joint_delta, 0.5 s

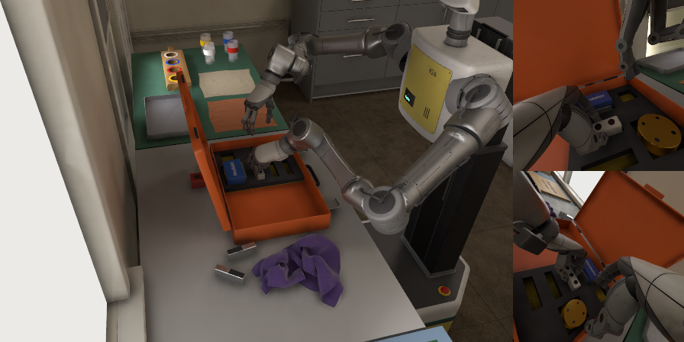R joints 53 56 -48 126 54 -76 44, 613 -153 143, -1 0 -100, 87 50 -1, 72, tips 11 7 134, 26 95 136, 7 95 136, -11 43 71. L joints 52 29 -67 109 17 -73 97, 643 -54 43, 10 -39 -92, -100 -5 -9, 9, tips 16 -34 133, 17 -69 135, 7 -49 68, -11 -47 60. Torso joints 661. Base. Camera 927 1070 938, -19 -76 -62, -97 24 0

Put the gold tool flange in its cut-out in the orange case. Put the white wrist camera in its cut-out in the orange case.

R500500500500500500500501t500500500i500500500m500500500r500500499 L497502500501498500500491t514471489i506532486m500500500r500500500 B500500500
